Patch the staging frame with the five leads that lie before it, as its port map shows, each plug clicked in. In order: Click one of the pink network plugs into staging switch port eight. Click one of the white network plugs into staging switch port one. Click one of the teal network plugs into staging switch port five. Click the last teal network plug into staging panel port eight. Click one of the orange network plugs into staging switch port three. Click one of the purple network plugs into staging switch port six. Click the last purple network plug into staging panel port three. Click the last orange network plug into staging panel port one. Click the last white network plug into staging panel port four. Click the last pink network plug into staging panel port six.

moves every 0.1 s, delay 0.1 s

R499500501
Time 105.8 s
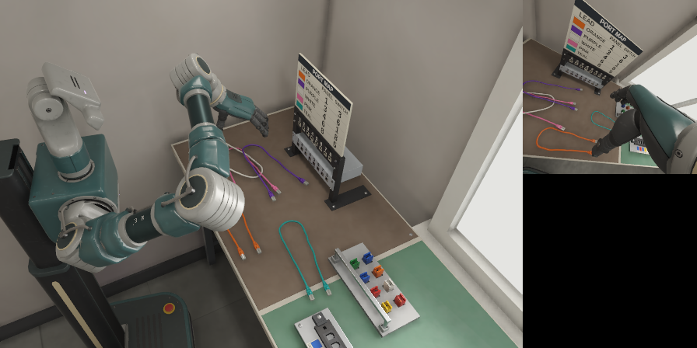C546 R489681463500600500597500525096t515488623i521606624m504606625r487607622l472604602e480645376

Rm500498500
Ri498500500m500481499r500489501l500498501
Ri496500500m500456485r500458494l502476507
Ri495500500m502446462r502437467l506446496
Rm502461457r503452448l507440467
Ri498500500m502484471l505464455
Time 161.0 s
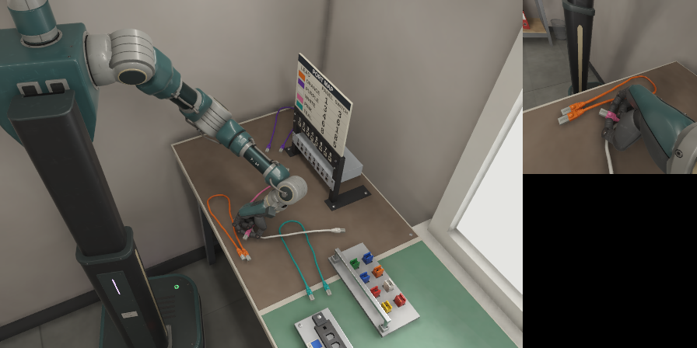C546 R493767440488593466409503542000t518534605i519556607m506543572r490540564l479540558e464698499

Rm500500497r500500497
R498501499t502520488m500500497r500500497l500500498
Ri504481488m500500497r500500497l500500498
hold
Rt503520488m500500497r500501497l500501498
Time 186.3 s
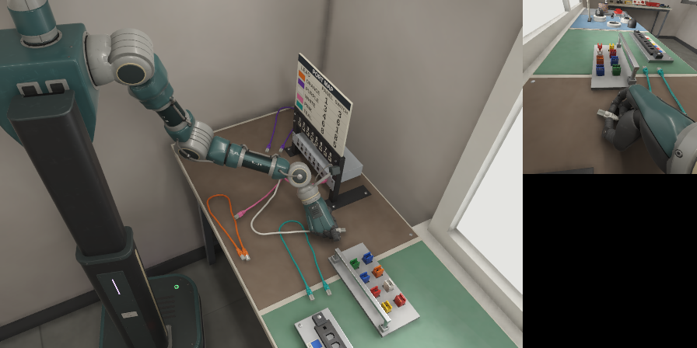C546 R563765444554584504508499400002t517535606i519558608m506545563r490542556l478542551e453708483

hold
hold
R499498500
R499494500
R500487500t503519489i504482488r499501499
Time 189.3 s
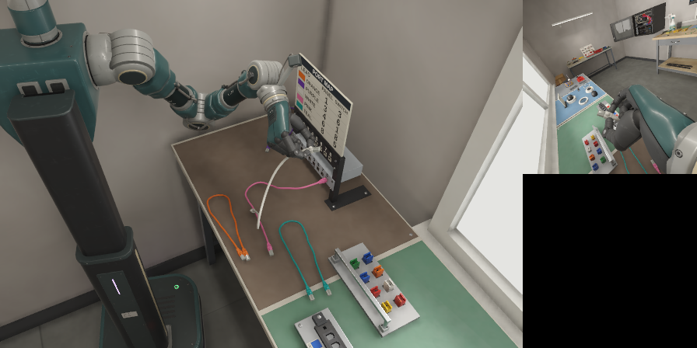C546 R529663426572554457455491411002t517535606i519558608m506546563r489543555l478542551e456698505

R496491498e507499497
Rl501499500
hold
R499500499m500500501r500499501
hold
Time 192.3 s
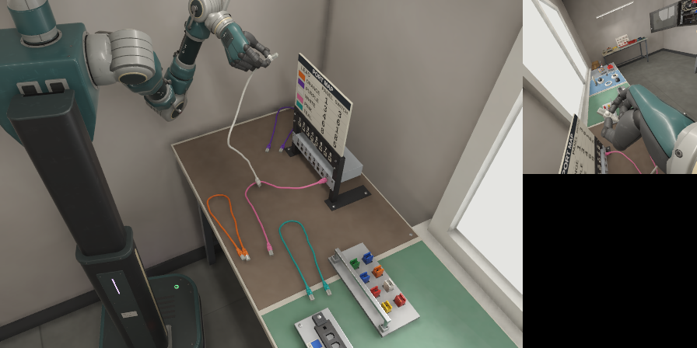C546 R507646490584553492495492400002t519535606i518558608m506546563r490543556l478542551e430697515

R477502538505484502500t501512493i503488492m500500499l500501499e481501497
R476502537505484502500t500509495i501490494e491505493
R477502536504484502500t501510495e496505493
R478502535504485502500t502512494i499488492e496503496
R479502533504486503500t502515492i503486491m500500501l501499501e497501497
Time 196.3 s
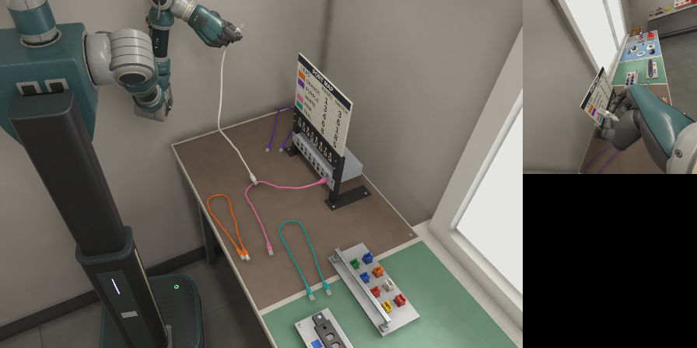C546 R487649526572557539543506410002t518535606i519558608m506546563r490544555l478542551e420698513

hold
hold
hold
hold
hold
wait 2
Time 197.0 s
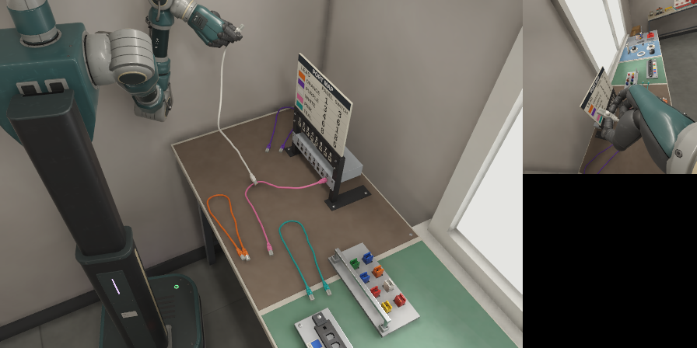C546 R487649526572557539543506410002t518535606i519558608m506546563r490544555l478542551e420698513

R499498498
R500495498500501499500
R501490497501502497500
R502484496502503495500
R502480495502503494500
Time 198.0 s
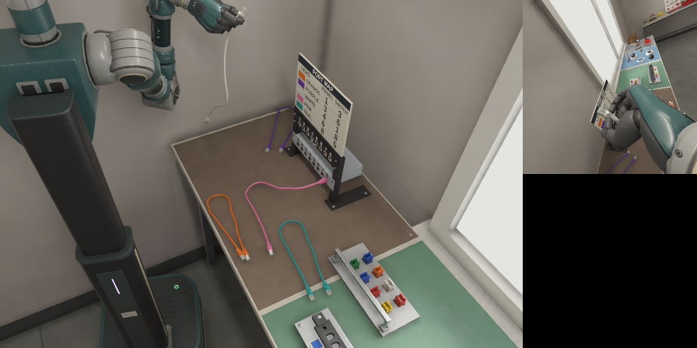C546 R490635524582546535537504407002t518535606i519558608m506546563r490544555l478542551e425693520

R500492497501501498500
R499495498500501498500
R499496498
hold
hold
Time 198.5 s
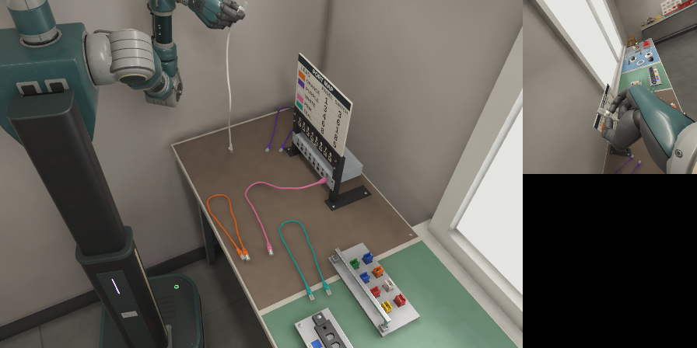C546 R490632523584543533535504406002t518535606i519558608m506546563r490544555l478542551e427691522

hold
hold
hold
hold
hold
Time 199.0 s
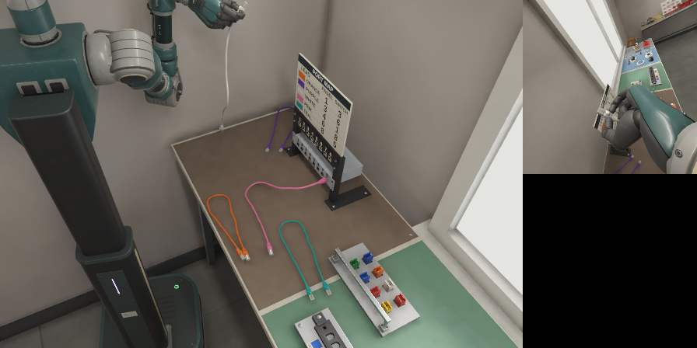C546 R490632523584543533535504406002t518535606i519558608m506546563r490544555l478542551e427691522

hold
hold
hold
hold
hold
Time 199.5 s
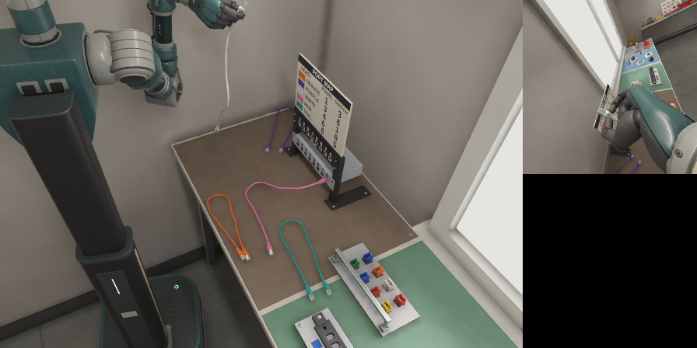C546 R490632523584543533535504406002t518535606i519558608m506546563r490544555l478542551e427691522

hold
hold
hold
hold
hold
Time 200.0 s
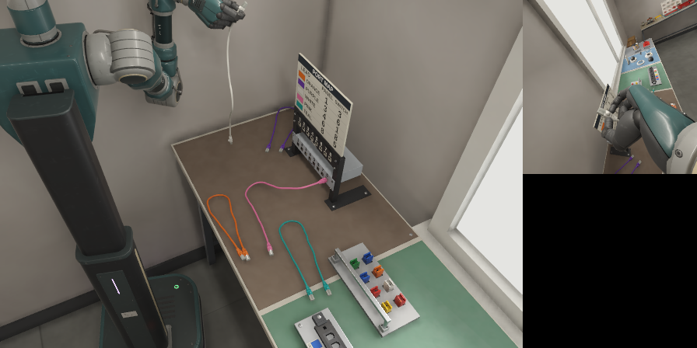C546 R490632523584543533535504406002t518535606i519558608m506546563r490544555l478542551e427691522

hold
hold
hold
hold
hold
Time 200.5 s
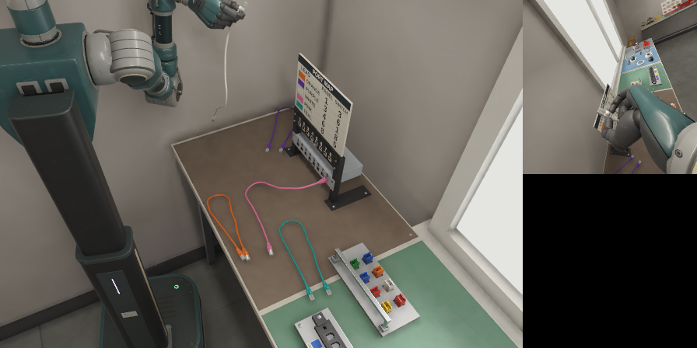C546 R490632523584543533535504406002t518535606i519558608m506546563r490544555l478542551e427691522

hold
hold
hold
hold
hold
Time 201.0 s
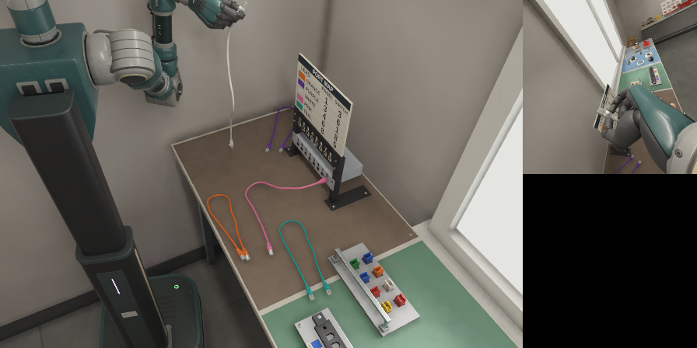C546 R490632523584543533535504406002t518535606i519558608m506546563r490544555l478542551e427691522

hold
hold
hold
hold
hold
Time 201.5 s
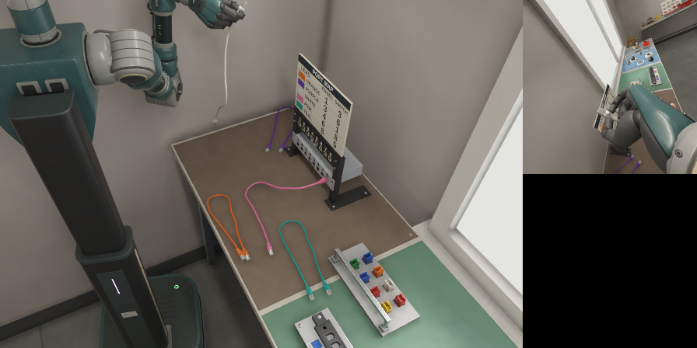C546 R490632523584543533535504406002t518535606i519558608m506546563r490544555l478542551e427691522

hold
hold
hold
hold
hold
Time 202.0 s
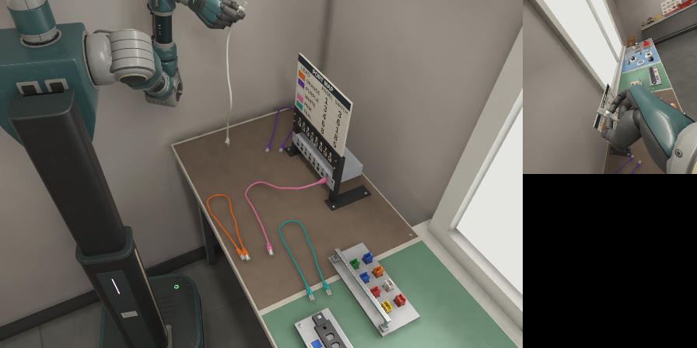C546 R490632523584543533535504406002t518535606i519558608m506546563r490544555l478542551e427691522

hold
hold
hold
hold
hold
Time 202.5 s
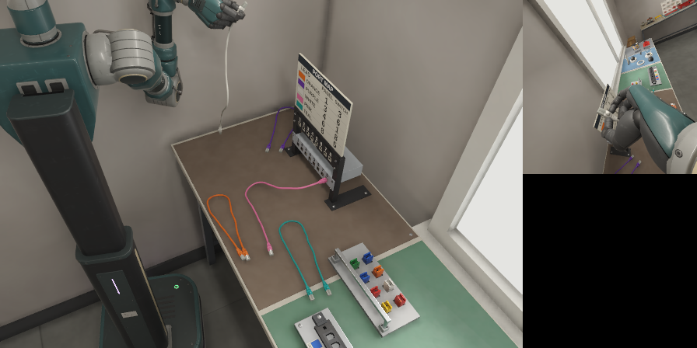C546 R490632523584543533535504406002t518535606i519558608m506546563r490544555l478542551e427691522

hold
hold
hold
hold
hold
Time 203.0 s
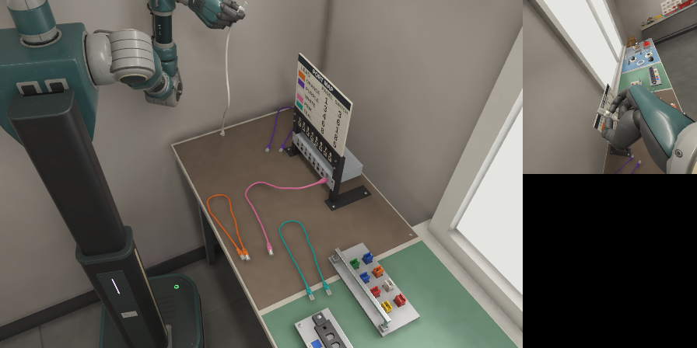C546 R490632523584543533535504406002t518535606i519558608m506546563r490544555l478542551e427691522

hold
hold
hold
hold
hold
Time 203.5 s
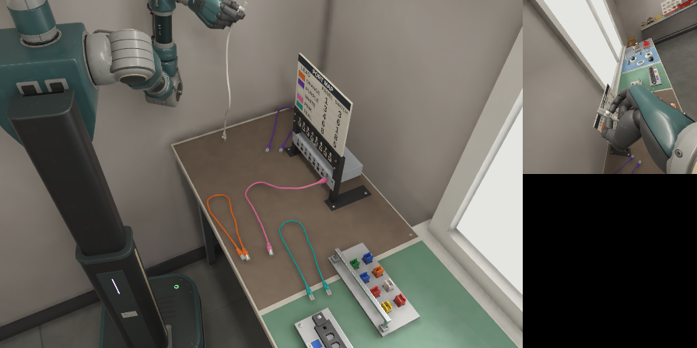C546 R490632523584543533535504406002t518535606i519558608m506546563r490544555l478542551e427691522

hold
hold
hold
hold
hold
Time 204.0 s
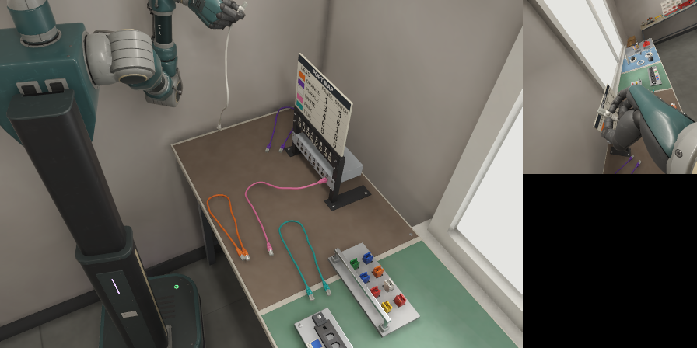C546 R490632523584543533535504406002t518535606i519558608m506546563r490544555l478542551e427691522

hold
hold
hold
hold
hold
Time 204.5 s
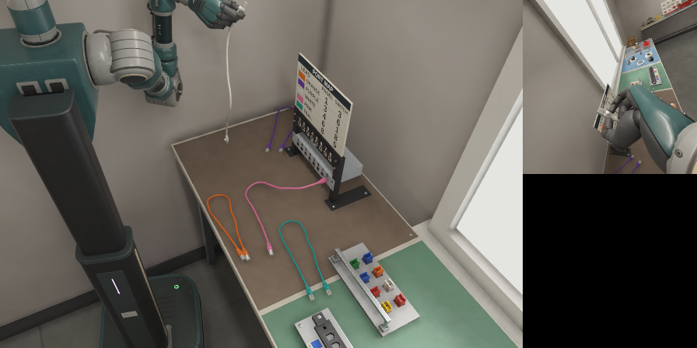C546 R490632523584543533535504406002t518535606i519558608m506546563r490544555l478542551e427691522

hold
hold
hold
hold
hold
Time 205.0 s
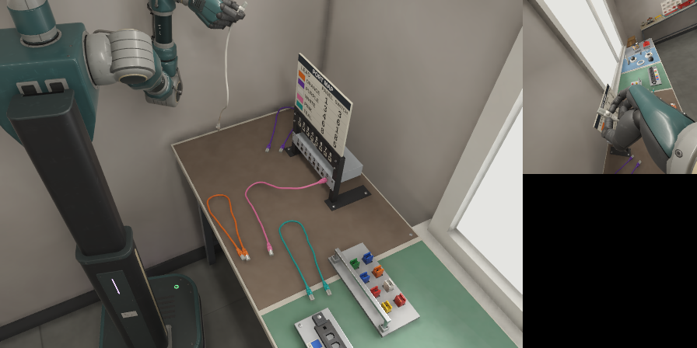C546 R490632523584543533535504406002t518535606i519558608m506546563r490544555l478542551e427691522

hold
hold
hold
hold
hold
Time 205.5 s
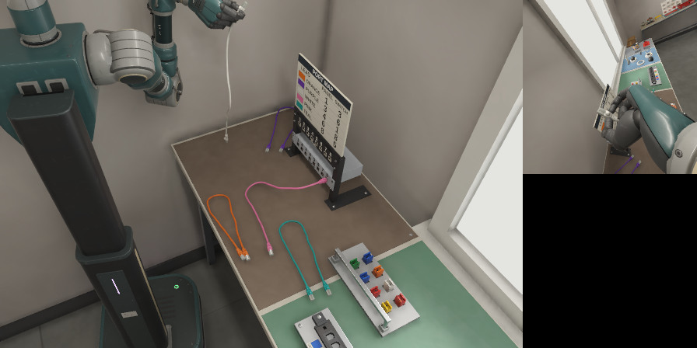C546 R490632523584543533535504406002t518535606i519558608m506546563r490544555l478542551e427691522

hold
hold
hold
hold
hold
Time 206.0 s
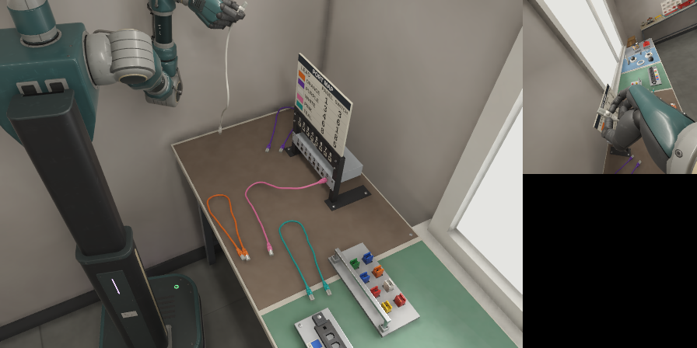C546 R490632523584543533535504406002t518535606i519558608m506546563r490544555l478542551e427691522

hold
hold
hold
hold
hold
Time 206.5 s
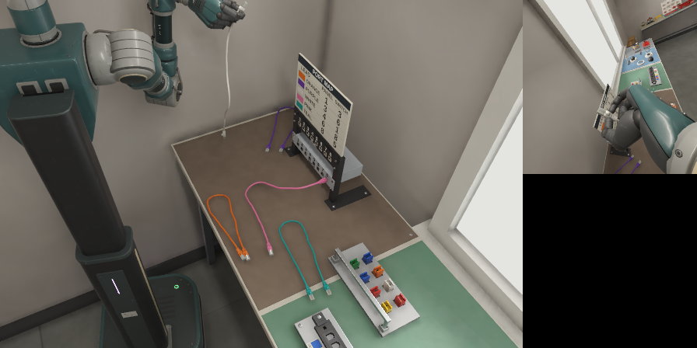C546 R490632523584543533535504406002t518535606i519558608m506546563r490544555l478542551e427691522

hold
hold
hold
hold
hold
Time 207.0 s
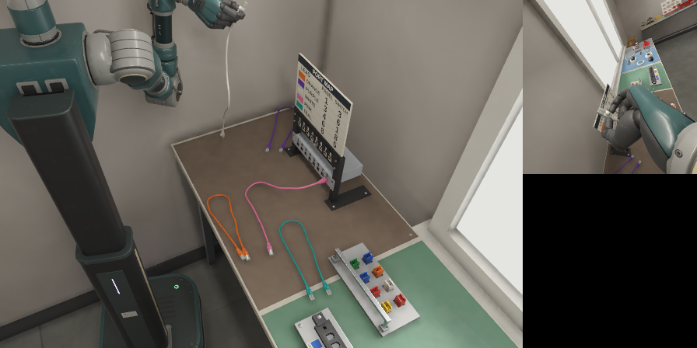C546 R490632523584543533535504406002t518535606i519558608m506546563r490544555l478542551e427691522

hold
hold
hold
hold
hold
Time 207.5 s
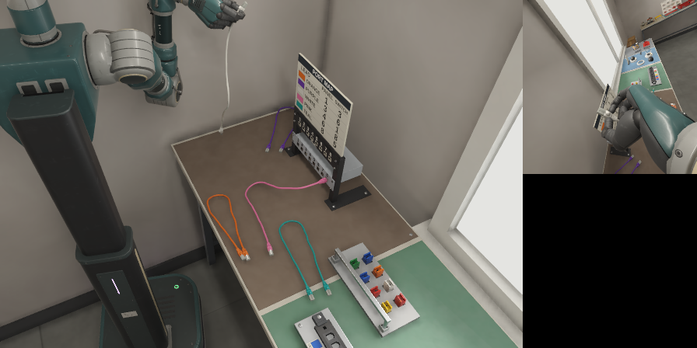C546 R490632523584543533535504406002t518535606i519558608m506546563r490544555l478542551e427691522

hold
hold
hold
hold
hold
